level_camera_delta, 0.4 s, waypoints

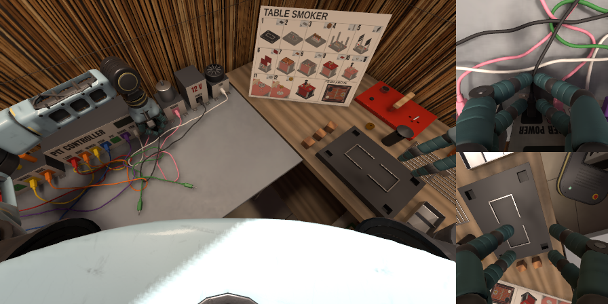R 421 329 145, 0 100 0, -95 0 -30, 40, tips 18 -28 131, 19 28 131, -19 28 131, -19 -29 131. L -260 500 349, 1 100 -1, -84 0 -54, 0, tips 18 9 130, 19 -7 129, -19 -13 130, -19 13 129. Base. Head 0 63. Camera 543, 0 89 45, 100 0 0

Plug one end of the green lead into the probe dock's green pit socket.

R501500499500500500501i500500500m500500500r500499500 L528462483500521501540t500519502i500479501m500484501r500516501 B500500500
